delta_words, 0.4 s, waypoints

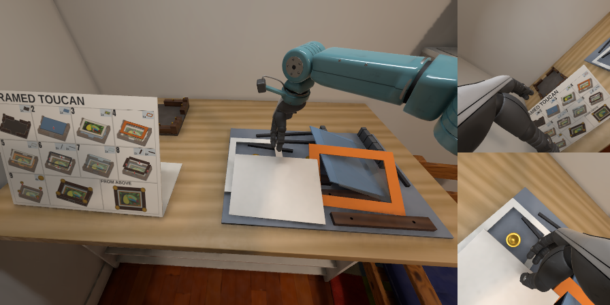R 141 358 401, -6 85 -52, 9 53 84, 28, tips 15 25 124, 24 68 125, 7 68 125. L -390 -2 226, 0 100 0, -5 0 -100, 96, tips 15 12 123, 21 -106 124, 4 -106 125. Base. Head 3 44. Camera 466, 0 69 72, 100 0 0

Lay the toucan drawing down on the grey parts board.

R left 1 down 30 near 7 tipaway 0 close 1t500500500i500500500m500500500 L right 0 B500500500
